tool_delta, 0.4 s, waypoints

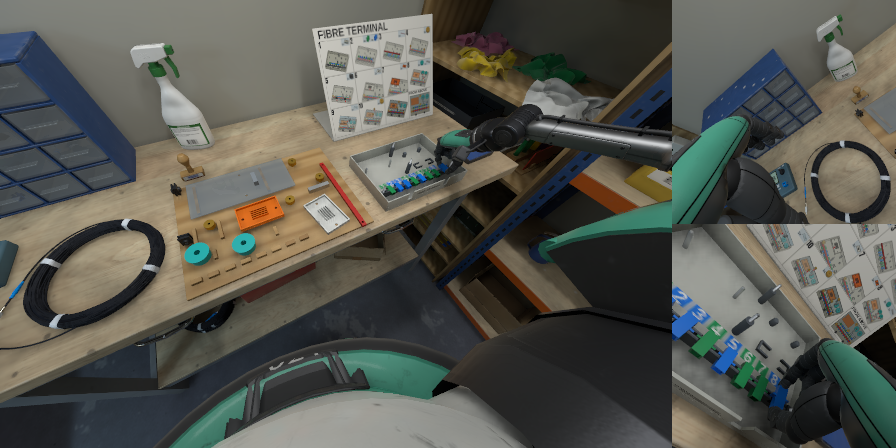R 317 426 504, 17 98 12, -46 -3 89, 10, tips 15 30 124, 15 64 125, 7 45 63, -10 42 56, -22 42 51. L -462 62 133, 1 100 0, 45 0 -89, 96, tips 15 12 123, 21 -106 124, 4 -106 125, -13 -107 122, -28 -104 102. Base. Head -18 52. Camera 1364, 1 82 57, 100 -2 0

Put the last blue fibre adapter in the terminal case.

R500499501500503500490t501514495i502485495m500500500r500500500l500500500 L500500500 B500500500
